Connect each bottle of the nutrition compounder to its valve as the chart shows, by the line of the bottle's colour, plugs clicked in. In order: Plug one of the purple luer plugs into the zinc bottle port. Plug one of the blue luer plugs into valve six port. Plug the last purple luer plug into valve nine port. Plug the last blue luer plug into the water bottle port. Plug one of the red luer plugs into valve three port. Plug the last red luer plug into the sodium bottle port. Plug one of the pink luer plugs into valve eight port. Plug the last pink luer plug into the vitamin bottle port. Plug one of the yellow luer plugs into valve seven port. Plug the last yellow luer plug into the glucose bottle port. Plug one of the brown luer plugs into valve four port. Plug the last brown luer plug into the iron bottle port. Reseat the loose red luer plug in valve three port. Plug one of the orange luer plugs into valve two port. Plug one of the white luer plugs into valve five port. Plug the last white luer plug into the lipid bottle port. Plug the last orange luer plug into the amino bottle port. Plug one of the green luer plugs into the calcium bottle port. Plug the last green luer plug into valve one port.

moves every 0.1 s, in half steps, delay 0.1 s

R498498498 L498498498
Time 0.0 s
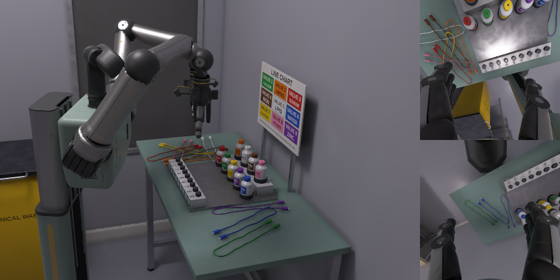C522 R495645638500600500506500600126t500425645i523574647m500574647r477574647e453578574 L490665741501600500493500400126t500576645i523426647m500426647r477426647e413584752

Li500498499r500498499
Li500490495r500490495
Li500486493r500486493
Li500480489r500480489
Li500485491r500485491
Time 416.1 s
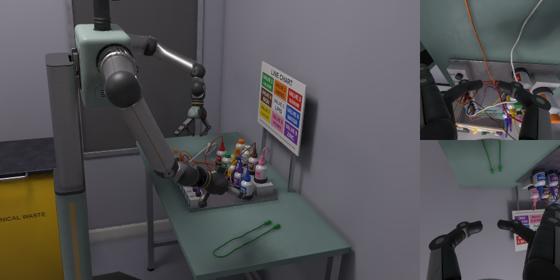C522 R530689604575547547446500584024t500478629i523599632m500520631r477602629e443589554 L492713781499596471597507522023t500521629i523397629m500481631r477397629e429614825

L536528612534528506500
L533530610536530506500
L533534608537530504500
L534538602539530501500
L526540577532524498500
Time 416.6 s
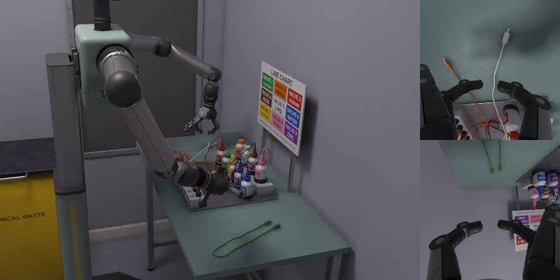C522 R530689604575546547446500584024t500478629i523599632m500520631r477602629e442589554 L503723814489599507599511495023t500521629i523397629m500481631r477397629e449614809

L516542554522518498500
L505528530512510498500
L500510510506504499500
hold
hold
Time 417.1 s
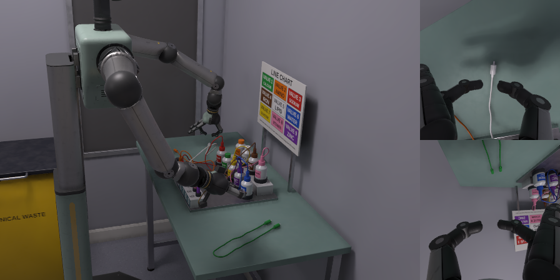C522 R530689604575546547446500584024t500478629i523599632m500520631r477602629e442589554 L506730824491597522598512486023t500521629i523397629m500481631r477397629e452618804

hold
hold
L496500501
hold
L496500501
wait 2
L497518509500502500500
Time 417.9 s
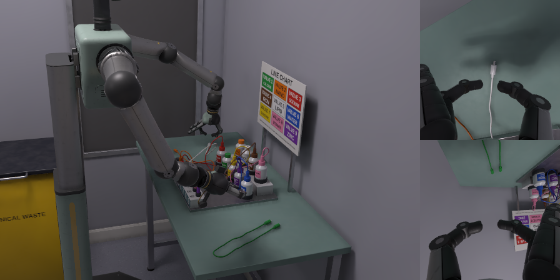C522 R530689604575546547446500584024t500478629i523599632m500520631r477602629e442589554 L506730824491597522598512486023t500521629i523397629m500481631r477397629e452618804

L498540514500504500500
L497550515500504500500
L500550510
L497542507
L496530503
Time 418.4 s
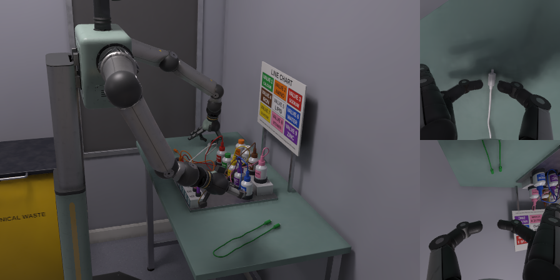C522 R530689604575547547446500584024t500478629i523599632m500520631r477602629e442589554 L506742827491597522598513483023t500521629i523397629m500481631r477397629e454629795

L498518500
L498512498
L496504501
L494500501500502500500
L494500501
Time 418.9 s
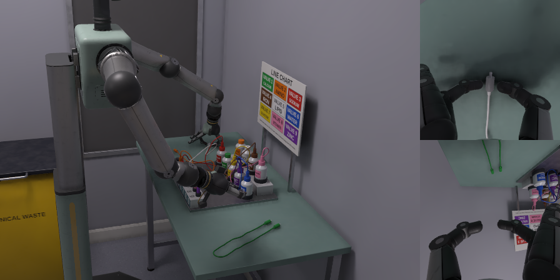C522 R530689604575546547446500584024t500478629i523599632m500520631r477602629e442589554 L507745827491597522598513483022t500521629i523397629m500481631r477397629e455632791

hold
Lt500498501m500502500
L494502501t500494501m500505500
L492504501m500505500
Lm500505500
Lm500506500
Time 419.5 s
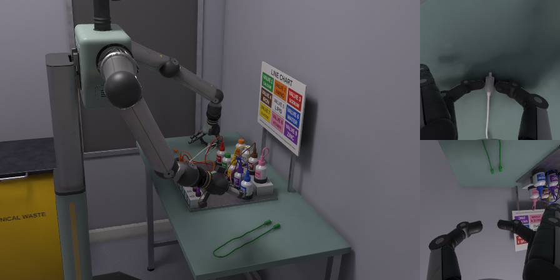C522 R530689604575546547446500584024t500478629i523599632m500520631r477602629e442589554 L507746827492597522598512483013t500516628i523397629m500485631r477397629e455632791

Lt500498501m500505500
Lt500503500m500501499
Lt500497497i500502501m500510493r500502501
L492500501t500490493i500505504m500519486r500504504
L494492501t500485491i500507506m500524482r500506505
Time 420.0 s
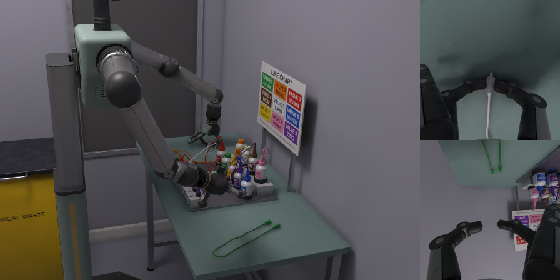C522 R530689604575546547446500584024t500478629i523599632m500520631r477602629e442589554 L506746827492597522598512483009t500515628i523398630m500488630r477398630e455632791

L494480501i500507505m500522485r500506505
L496464499t500487493i500506504m500519488r500506505
L494454499t500491496i500506504m500514493r500506505
L496466501t500494497m500511495r500507505
L496488501
